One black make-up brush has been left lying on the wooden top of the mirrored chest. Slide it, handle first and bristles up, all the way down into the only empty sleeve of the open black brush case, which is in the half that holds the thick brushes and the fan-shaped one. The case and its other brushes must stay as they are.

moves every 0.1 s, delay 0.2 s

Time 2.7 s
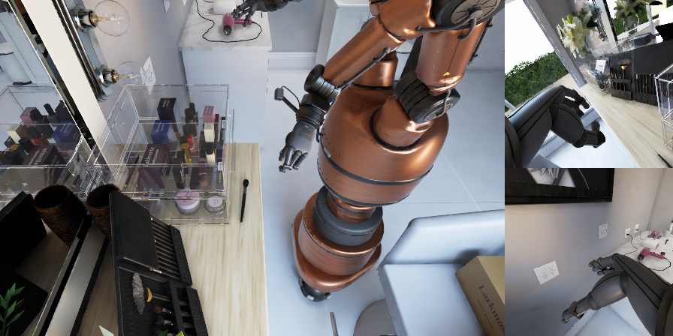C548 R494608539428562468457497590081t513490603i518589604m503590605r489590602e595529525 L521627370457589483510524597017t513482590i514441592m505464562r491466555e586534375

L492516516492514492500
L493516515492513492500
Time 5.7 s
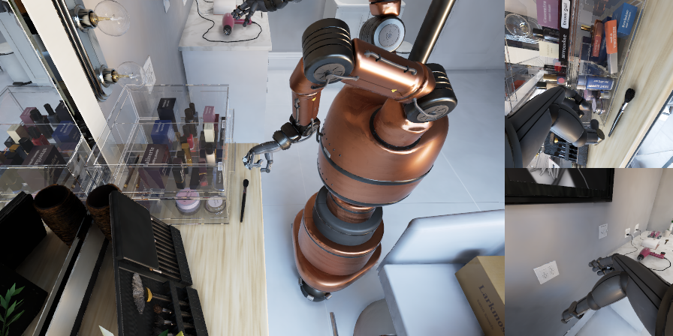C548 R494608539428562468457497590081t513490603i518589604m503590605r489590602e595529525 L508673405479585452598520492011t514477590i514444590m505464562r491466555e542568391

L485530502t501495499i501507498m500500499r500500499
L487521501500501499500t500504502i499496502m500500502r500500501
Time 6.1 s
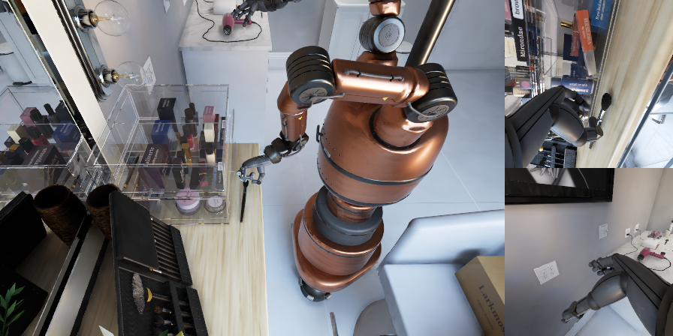C548 R494608539428562468457497590081t513490603i518589604m503590605r489590602e595529525 L502688406480585452598518490006t515474589i515448589m505464561r491466554e537582393

hold
hold
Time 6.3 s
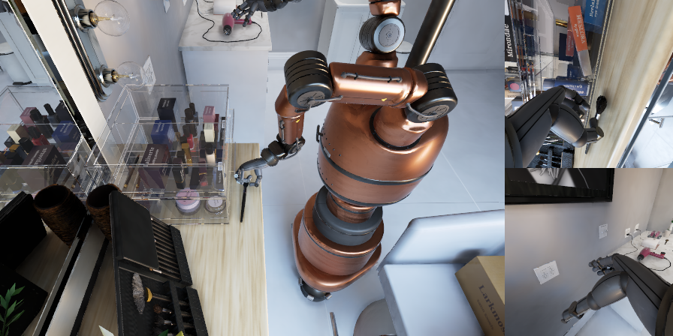C548 R494608539428562468457497590081t513490603i518589604m503590605r489590602e595529525 L500690406480585452598517490011t514477590i514444591m505464563r491466555e536584393

hold
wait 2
L500501498500500498500
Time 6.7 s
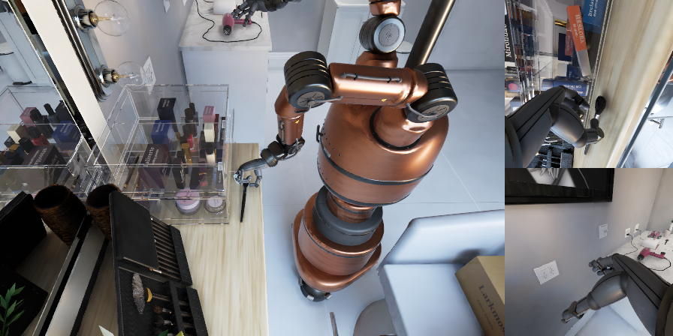C548 R494608539428562468457497590081t513490603i518589604m503590605r489590602e595529525 L500691406480585452598517490012t514478591i514443591m505464563r491466555e536585394

L499502497500500495500
L499502497499500494500
L499502497499500495500
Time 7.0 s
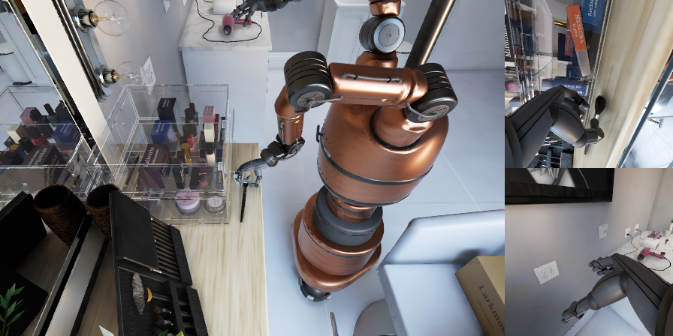C548 R494608539428562468457497590081t513490603i518589604m503590605r489590602e595529525 L500691406481586452598516490012t514478591i514443591m505464563r491466555e536585393

L500502497499500495500
L500502498500500494500
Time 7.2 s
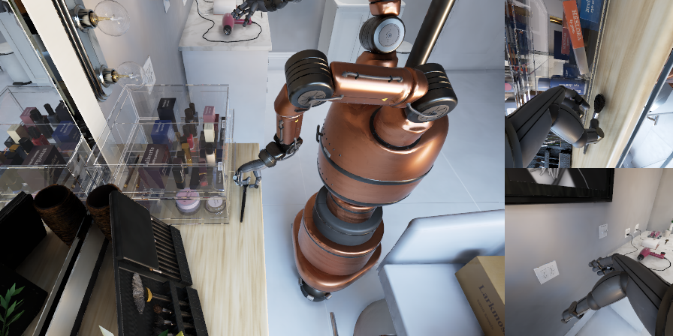C548 R494608539428562468457497590081t513490603i518589604m503590605r489590602e595529525 L500691405485586451599511490012t514478591i514443591m505464563r491466555e536584393

L499503498500500494500
L499503498499500495500
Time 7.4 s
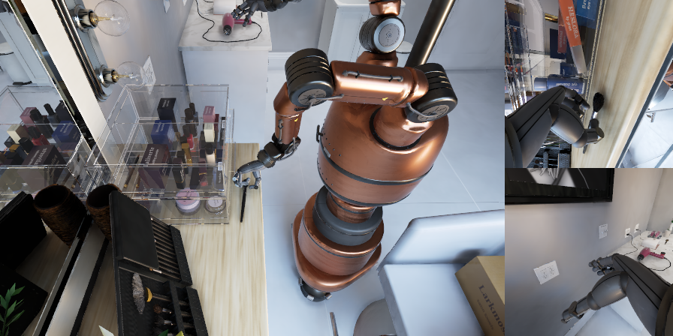C548 R494608539428562468457497590081t513490603i518589604m503590605r489590602e595529525 L500692404488586451599508489012t514478591i514443591m505464563r491466555e536583393

L499503498499500497500
L500504497
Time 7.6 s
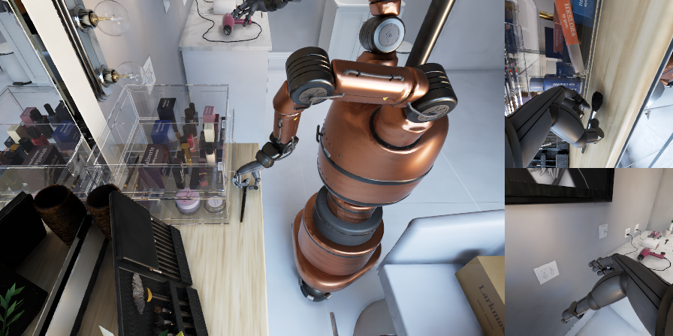C548 R494608539428562468457497590081t513490603i518589604m503590605r489590602e595529525 L500693404492587451599503489012t514478591i514443591m505464563r491466555e536582393

L500504496
L500504496
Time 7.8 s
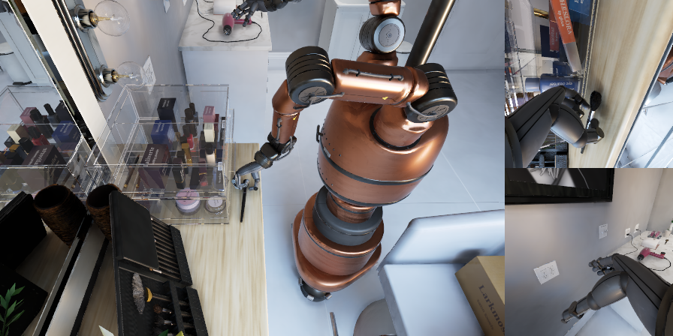C548 R494608539428562468457497590081t513490603i518589604m503590605r489590602e595529525 L500693404494587450599500489012t514478591i514443591m505464563r491466555e536582394

L500505496
L501499500i500500501
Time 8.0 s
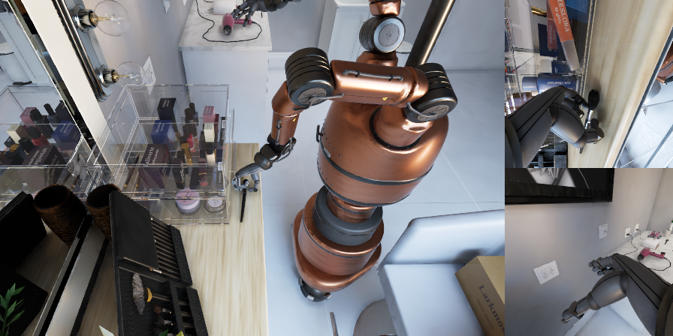C548 R494608539428562468457497590081t513490603i518589604m503590605r489590602e595529525 L500694403494586450599500489012t514478590i514443591m505464563r491466555e536583393

L501499501
hold
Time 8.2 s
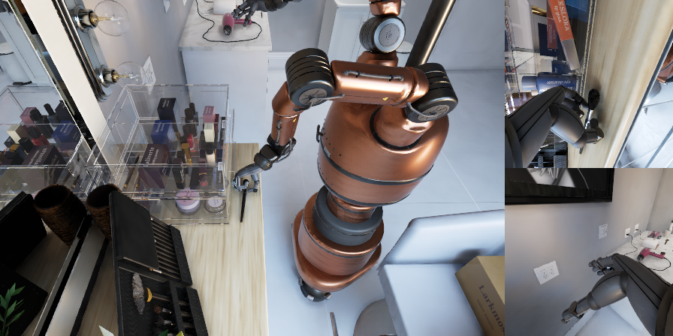C548 R494607539428561468457497590081t513490603i518589604m503590605r489590602e595529525 L499694403494586450599501489011t514477590i514444590m505464563r491466555e536583393

hold
hold
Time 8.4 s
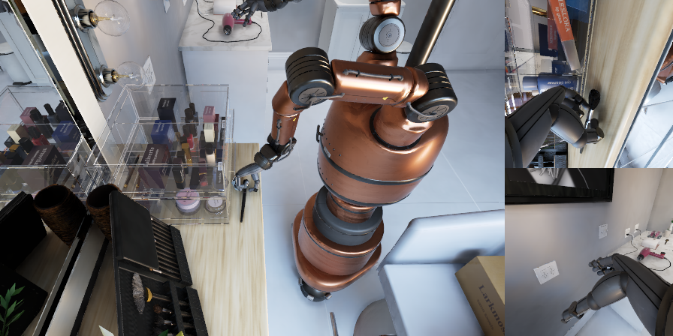C548 R494608539428562468457497590081t513490603i518589604m503590605r489590602e595529525 L500694403494587450599500489012t514478590i514443591m505464563r491466555e536583393

hold
Lt500495500i500505500
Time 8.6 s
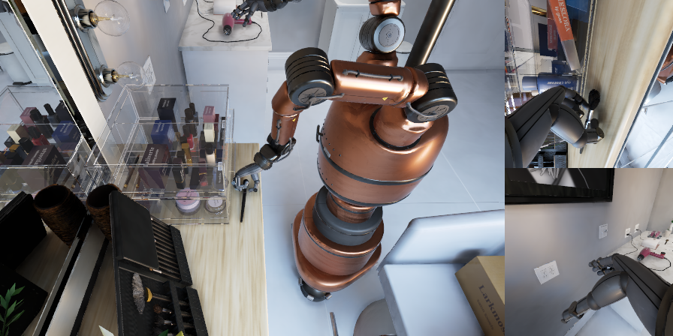C548 R494608539428562468457497590081t513490603i518589604m503590605r489590602e595529525 L500694403494587450599500489012t514478591i514443592m505464563r491466555e536583393

hold
hold
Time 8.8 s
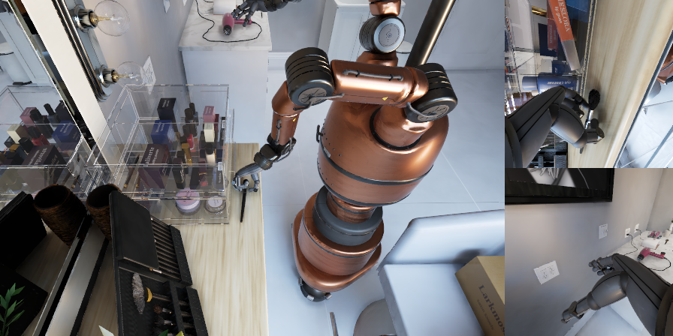C548 R494608539428562468457497590081t513490603i518589604m503590605r489590602e595529525 L500694403494586450599500489012t514478591i514443592m505464563r491466555e536583393

Li500505500
Lt500499500i500505500
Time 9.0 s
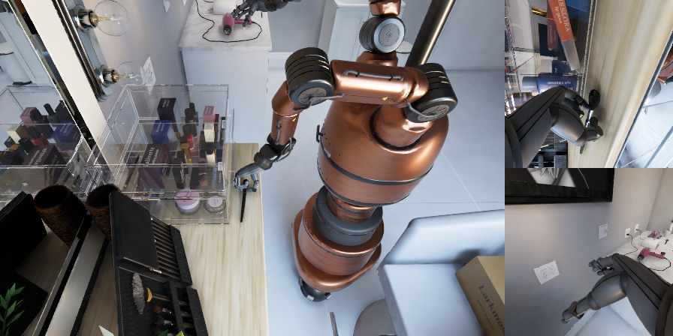C548 R494608539428562468457497590081t513490603i518589604m503590605r489590602e595529525 L500694403494587450599500489006t514474591i515447592m505464563r491466555e536583393

Lt500502500i501505500
Lt500504500i501505500
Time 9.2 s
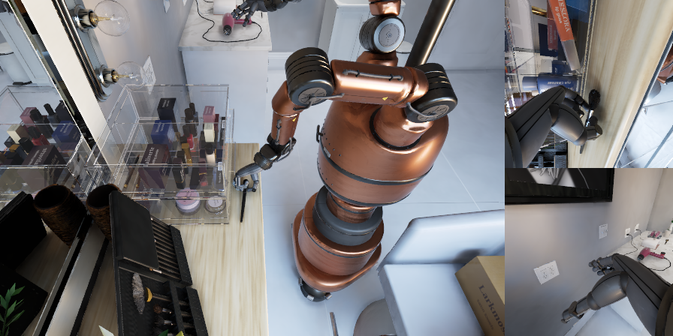C548 R494608539428562468457497590081t513490603i518589604m503590605r489590602e595529525 L500694403494587450599500490004t514473591i515449592m505464563r491466555e536583393

Li500505500
Li500505500
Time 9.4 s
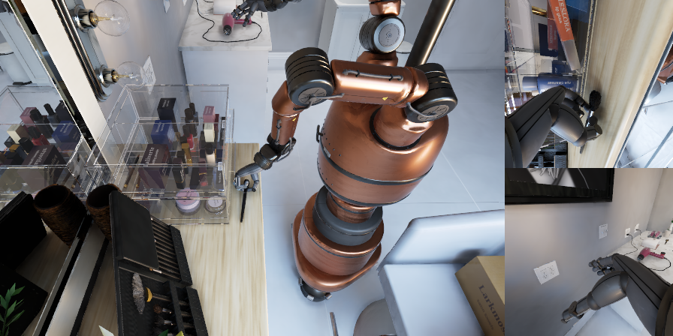C548 R494608539428562468457497590081t513490603i518589604m503590605r489590602e595529525 L500694403494587450599500490004t514474591i515451592m505464563r491466555e536583393

Lt500499500i500501500
Lt500496499i500502499m500500499r500500499
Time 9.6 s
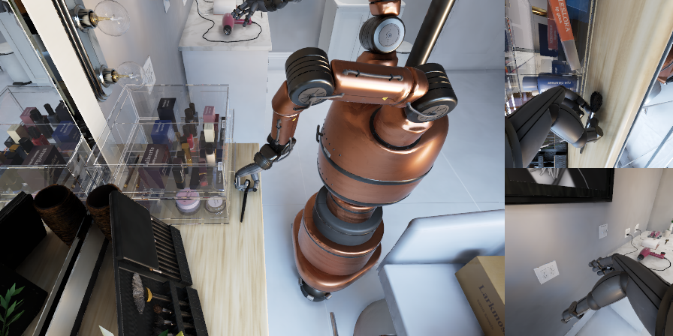C548 R494608539428562468457497590081t513490603i518589604m503590605r489590602e595529525 L500694403494587450599500490005t514476591i516454592m505464563r491466555e536583393

Lt501493498i501504498m500500497r500500497
Lt501493497i501505497
Lm500500497
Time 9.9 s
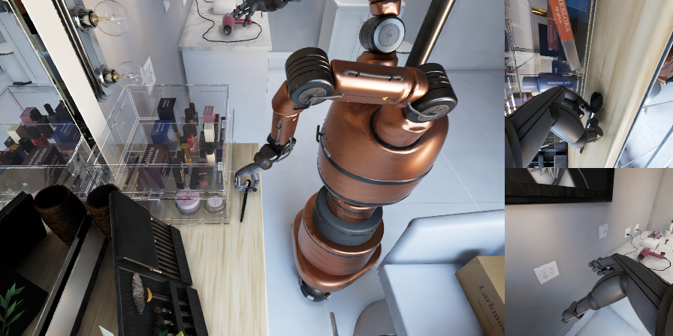C548 R494608539428562468457497590081t513490603i518589604m503590605r489590602e595529525 L500694403494587450599500490004t514475591i516455591m505464563r491466555e536583393

Lt500494498i501507497m500500497r500500498
Li501506497r500500498
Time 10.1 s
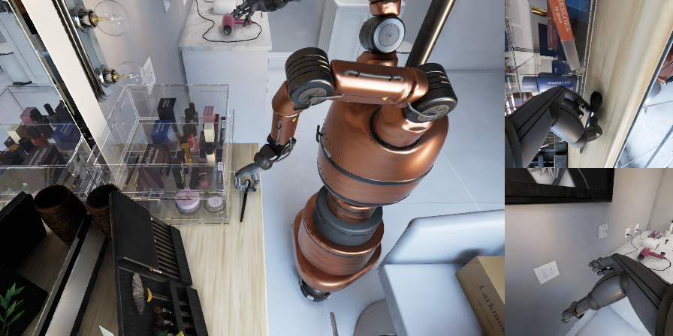C548 R494608539428562468457497590081t513490603i518589604m503590605r489590602e595529525 L500694403494587450599500490002t515474590i516455591m505464560r491466553e536583393

Lm500500497r500500498
Lt501494498r500500498
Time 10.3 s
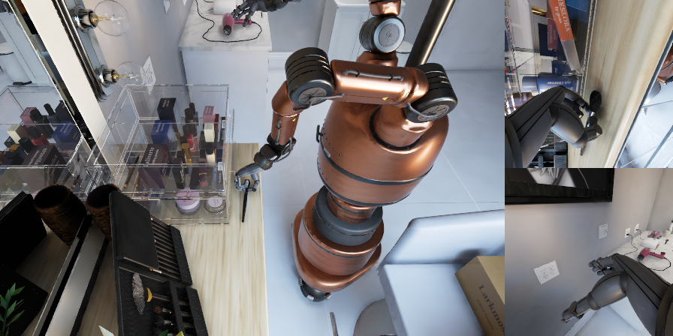C548 R494608539428562468457497590081t513490603i518589604m503590605r489590602e595529525 L500694403494587450599500490002t515473590i516455591m505464559r491466552e536583393

Lm500500497r500499498
Lr500499498
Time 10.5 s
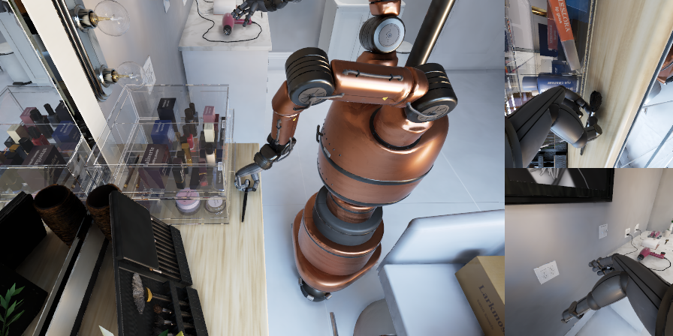C548 R494608539428562468457497590081t513490603i518589604m503590605r489590602e595529525 L500694403494587450599500490002t514473590i516455591m505464557r491466551e536583393

hold
L502498499t501490496i502510494m500499499r500499499
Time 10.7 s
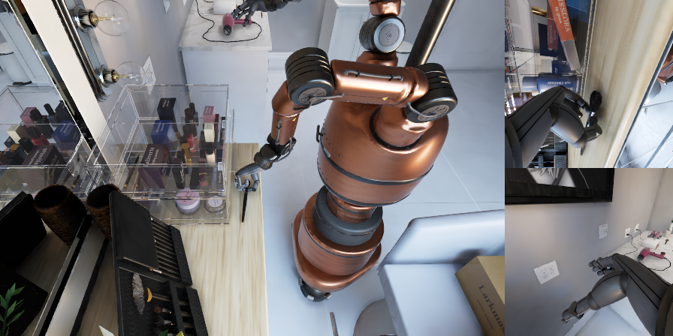C548 R494608539428562468457497590081t513490603i518589604m503590605r489590602e595529525 L500694403494587450599500490002t515473590i516455591m505464556r491466550e536583393

L504492498t501485492i503514490r500499499
L505488497501498501500t501488495i502512493m500499499r500499499
